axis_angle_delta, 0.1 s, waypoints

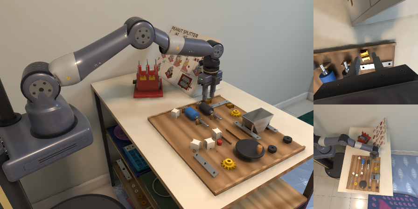R 697 -197 888, 0 1 -100, 100 -7 0, 38. Base. Camera -94 -787 1423, 54 67 -51, 76 -65 -3

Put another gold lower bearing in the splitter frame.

position: -0.1 0.2 -1.9; rotation: -0.28 -0.66 -0.70 0.3
base: 0.0 -0.1 0.0
